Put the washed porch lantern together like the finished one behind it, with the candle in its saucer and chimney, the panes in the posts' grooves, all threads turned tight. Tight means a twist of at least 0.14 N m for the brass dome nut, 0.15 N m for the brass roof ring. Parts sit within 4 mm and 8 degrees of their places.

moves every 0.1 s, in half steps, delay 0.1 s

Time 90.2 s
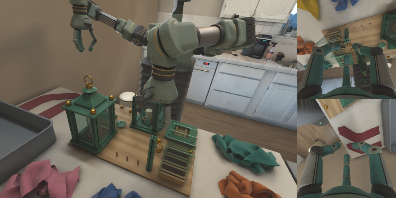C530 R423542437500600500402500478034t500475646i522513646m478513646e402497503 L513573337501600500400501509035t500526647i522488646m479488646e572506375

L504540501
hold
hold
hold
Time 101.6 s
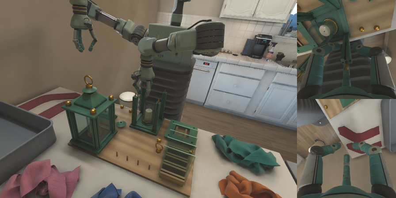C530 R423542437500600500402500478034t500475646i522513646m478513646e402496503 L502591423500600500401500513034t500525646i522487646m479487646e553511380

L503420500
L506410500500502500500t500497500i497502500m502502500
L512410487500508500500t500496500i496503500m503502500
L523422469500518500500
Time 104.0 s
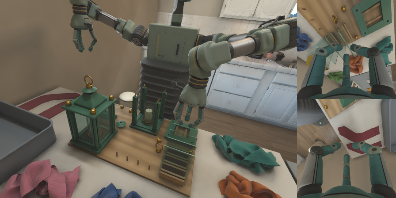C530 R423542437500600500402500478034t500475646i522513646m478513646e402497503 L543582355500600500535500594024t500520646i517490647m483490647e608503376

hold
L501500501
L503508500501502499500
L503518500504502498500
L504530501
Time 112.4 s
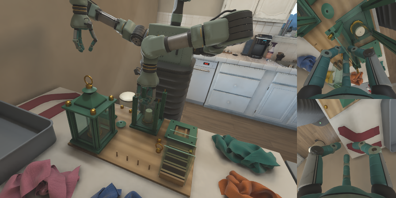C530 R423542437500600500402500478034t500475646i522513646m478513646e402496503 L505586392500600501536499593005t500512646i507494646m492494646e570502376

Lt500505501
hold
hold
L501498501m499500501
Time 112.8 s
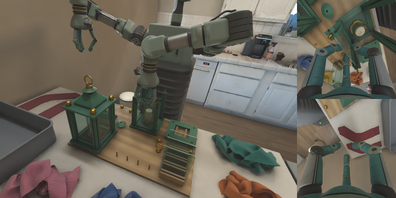C530 R423542437500600500402500478034t500475646i522513646m478513646e402496503 L505586392500600501536499593023t500520647i517490646m484490646e570502376

hold
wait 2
L503474503
L504448501
L507420495
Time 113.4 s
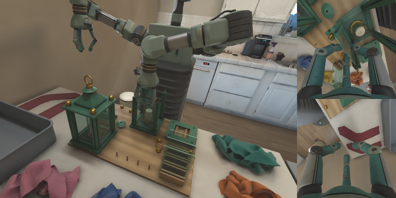C530 R423542437500600500402500478034t500475646i522513646m478513646e402496503 L505584392500600501536499593024t500520647i517490646m483490647e570500377

L516412485
L536430457
L558460431
L574488408
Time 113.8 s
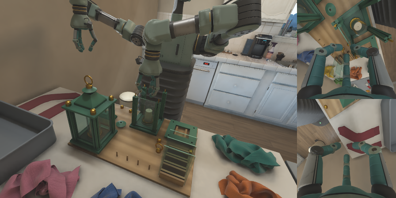C530 R423542437500600500402500478034t500475646i522513646m478513646e402496503 L509570387500600500536500593024t500520647i517490646m483490647e578493378

L581500400
L583506397
L582506399
L582506399499498499500
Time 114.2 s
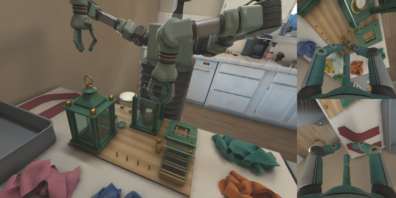C530 R423542437500600500402500478034t500475646i522513646m478513646e402496503 L521570371500600501536499593024t500520647i517490646m483490647e589494377

L579508402
L574522410
L563536422
L544550449
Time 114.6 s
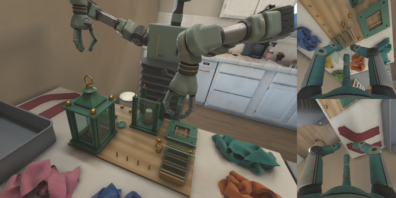C530 R423542437500600500402500478034t500475646i522513646m478513646e402496503 L534572352500600501535499594024t500520647i517490646m483490647e599497376

L523552475497500500500
L508536494
hold
hold
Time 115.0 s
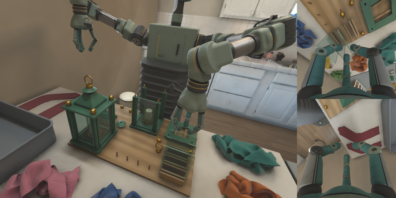C530 R423542437500600500402500478034t500475646i522513646m478513646e402497503 L540581345500600500536500593024t500520647i517490646m483490647e601503375

hold
hold
L503508500503500500500
L503520500506500500500
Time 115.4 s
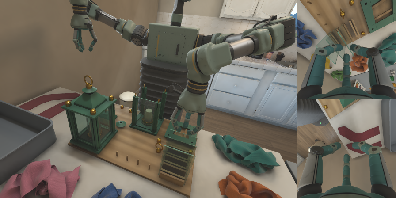C530 R423542437500600500402500478034t500475646i522513646m478513646e402496503 L540582345500600500536500593024t500520647i517490646m483490647e601503375

L503534500
L503538500
L503534500
L503526503
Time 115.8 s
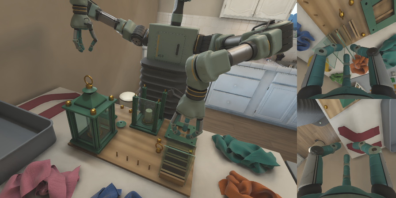C530 R423542437500600500402500478034t500475646i522513646m478513646e402496503 L540587345501600502536498593024t500520647i517490646m483490647e600507374

L503514503
hold
hold
Lt500495500i497502501m504502500
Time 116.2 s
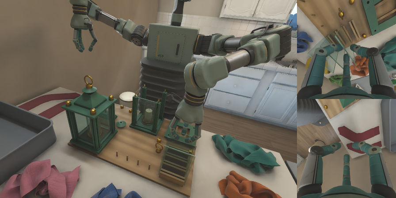C530 R423542437500600500402500478034t500475646i522513646m478513646e402496503 L540591345501600502536498593024t500520647i517490646m483490647e600509373

Lt500494500m505503500
Lt500494500i496502500m505503500
Lt500494500i495503500m505503500
Lt500494500i495503500m505503500
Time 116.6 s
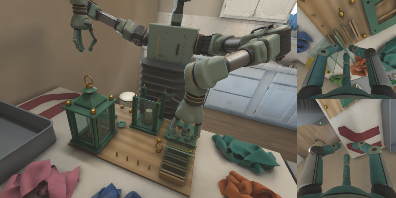C530 R423542437500600500402500478034t500475646i522513646m478513646e402496503 L540591345501600502536498593013t500513647i514492647m487493647e600509373

Lt500494500i495503500m505503500
Lt500499499i494503499m501501499
Li494504499
Li494504499
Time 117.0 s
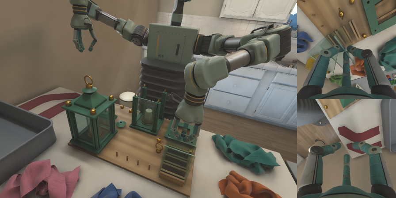C530 R423542437500600500402500478034t500475646i522513646m478513646e402496503 L540591345501600502536498593006t500510648i510494648m490494648e600509373

Lt500494498i495504497m506504497
Lt500485492i486509489m517510490
Lt500478487i478514481m525514482
Lt500476485i475516478m524515480
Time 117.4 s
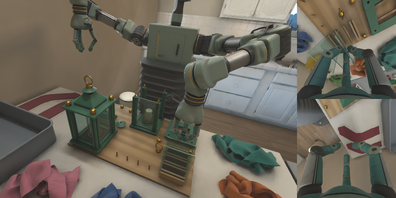C530 R423542437500600500402500478034t500475646i522513646m478513646e402496503 L540591345501600502536498593001t500510647i506495647m493495646e600509373

Lt500477486i476516479m523515481
hold
Lt500478486
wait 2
L501472501
L501444501
L501408501
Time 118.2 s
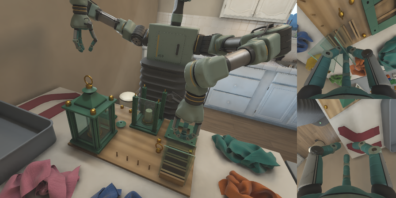C530 R423542437500600500402500478034t500475646i522513646m478513646e402496503 L540589345501600502536498593000t500509646i505496646m495496645e600509373

L503384503i477517480m522516482
L503370503
L502368504m524515480
L500368506
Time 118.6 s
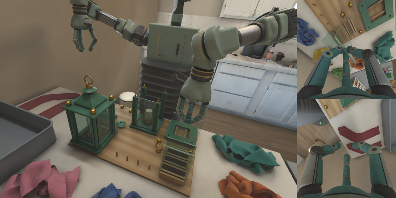C530 R423542437500600500402500478034t500475646i522513646m478513646e402496503 L540569345500600502536498593000t500509646i505496646m495496645e601498376

L498370514i476515479
L490382537
L482400565
L470428592e491448530
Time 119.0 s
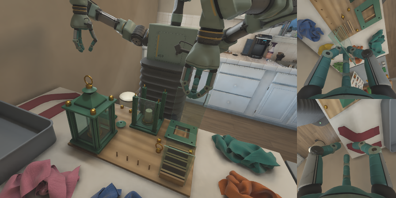C530 R423542437500600500402500478034t500475646i522513646m478513646e402496503 L538544351500600502536498593000t500508646i505495646m495495645e600483383

L464450611
L461468619
L461474622500498500500
L461476622499500501500
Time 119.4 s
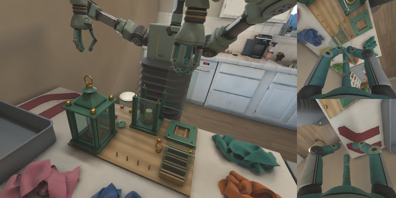C530 R423542437500600500402500478034t500475646i522513646m478513646e402497503 L532538368501600502536498593000t500508646i505495646m495495645e600477387

L461478622499500501500
L461476622
L461478622
L460478623500500500500e450468525
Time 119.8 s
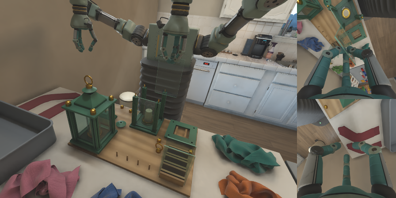C530 R423542437500600500402500478034t500475646i522513646m478513646e402496503 L524534390500600500535500594000t500508646i505496646m495495645e596472390

L461484622
L464508613499500501500
L470536598
L482556565
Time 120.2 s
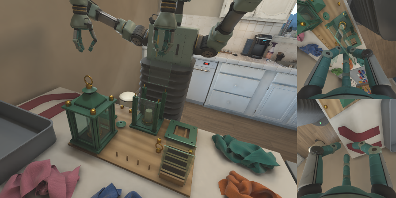C530 R423542437500600500402500478034t500475646i522513646m478513646e402496503 L517533412500600499535501594000t500508646i505496646m495495645e586466395

L494556533
L500538511
hold
hold
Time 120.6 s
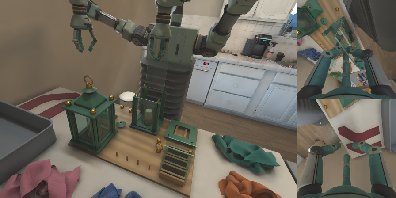C530 R423542436500600500402500478034t500475646i522513646m478513646e402496503 L515543418500600500535500594000t500508646i505495646m495495645e579470393

hold
hold
L504500501503500500500
L504504501506500497500
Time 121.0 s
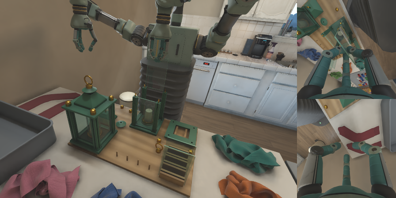C530 R423542437500600500402500478034t500475646i522513646m478513646e402496503 L515543418500600500535500594000t500508646i505496646m495495645e579470393

hold
hold
hold
hold
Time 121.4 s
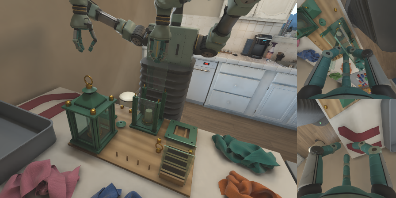C530 R423542437500600500402500478034t500475646i522513646m478513646e402496503 L515544418501600502535497594000t500508646i505495646m495495645e579471392

L503502503
L503508503
L504512501
L504512501
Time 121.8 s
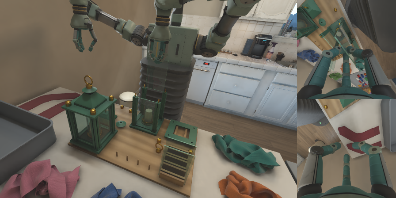C530 R423542437500600500402500478034t500475646i522513646m478513646e402496503 L515545418501600502535498594000t500508646i505495646m495495645e578471391

hold
hold
hold
L503522503
L503548503
